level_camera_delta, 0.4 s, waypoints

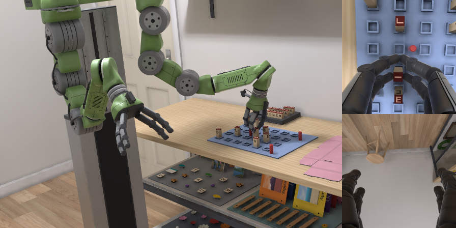R -115 435 1256, 44 71 -55, 78 0 63, 126, tips 18 -74 147, 18 74 147, -18 74 147, -18 -74 147. L 280 650 1914, -19 96 22, 75 0 66, 0, tips 18 7 147, 18 -6 147, -18 -17 147, -18 14 147. Base. Camera 1518, -3 28 96, 99 10 0

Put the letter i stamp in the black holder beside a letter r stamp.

R499500500500500500500 L509453533500499500500t500496498i500506497m500504498r500496498 B500500500
